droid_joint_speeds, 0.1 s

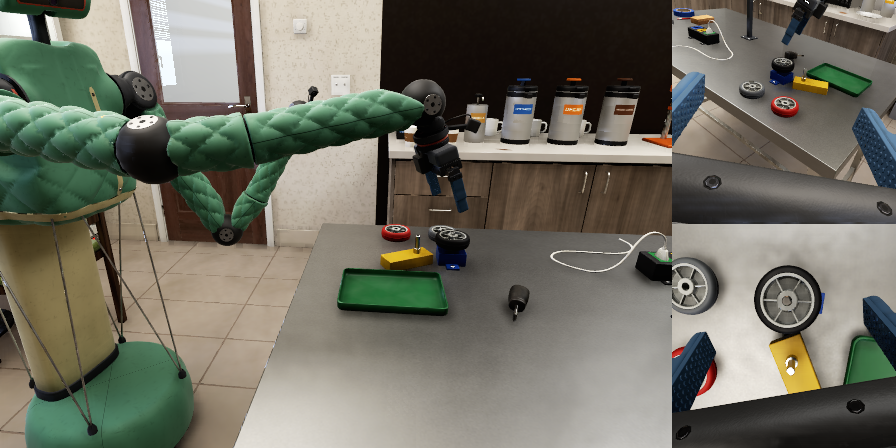R joints 84 8 -70 46 -109 78 4, 1108 16 155, 31 18 -93, 52 -86 0, 110. L joints 23 10 27 125 68 -84 144, 722 374 248, 77 -63 -7, -63 -76 -12, 110. Torso joints 628. Camera 1147 -857 419, -30 88 -36, 95 32 0

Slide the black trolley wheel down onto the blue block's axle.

[0.03, 0.00, 0.01, -0.01, 0.01, 0.03, -0.01, 0.00, 0.00, 0.00, 0.00, 0.00, 0.00, 0.00, 0.00, 0.00, 0.001]
